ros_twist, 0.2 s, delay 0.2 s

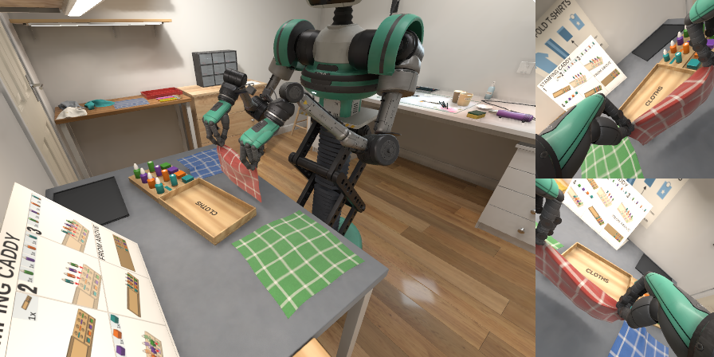R 467 -145 173, 0 5 -100, 100 3 0, 0, tips 14 40 123, 22 47 125, 5 48 124, -10 43 56, -22 41 51. L 488 59 175, 0 -5 -100, -97 24 -1, 0, tips 13 -43 124, 23 -43 123, 7 -52 126, -10 -43 56, -22 -42 51. Base. Camera 882 557 512, -57 -63 -52, -74 68 -2

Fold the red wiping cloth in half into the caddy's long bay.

right_twist: {linear: {x: 0.135, y: -0.001, z: -0.002}, angular: {x: 0.00, y: -0.04, z: 0.10}}
right_gripper: {position: 0.000}
right_thumb: {thumb_x: 0.000, thumb_y: 0.000, thumb_z: 0.000}
right_index: {index_x: 0.000, index_y: 0.000, index_z: 0.000}
right_middle: {middle_x: 0.000, middle_y: 0.000, middle_z: 0.000}
right_ring: {ring_x: 0.000, ring_y: 0.000, ring_z: 0.000}
right_little: {little_x: 0.000, little_y: 0.000, little_z: 0.000}
left_twist: {linear: {x: 0.114, y: -0.003, z: 0.001}, angular: {x: 0.03, y: 0.03, z: 0.15}}
left_gripper: {position: 0.000}
left_thumb: {thumb_x: 0.000, thumb_y: 0.000, thumb_z: 0.000}
left_index: {index_x: 0.000, index_y: 0.000, index_z: 0.000}
left_middle: {middle_x: 0.000, middle_y: 0.000, middle_z: 0.000}
left_ring: {ring_x: 0.000, ring_y: 0.000, ring_z: 0.000}
left_little: {little_x: 0.000, little_y: 0.000, little_z: 0.000}
cmd_vel: {linear: {x: 0.000, y: 0.000}, angular: {z: 0.00}}
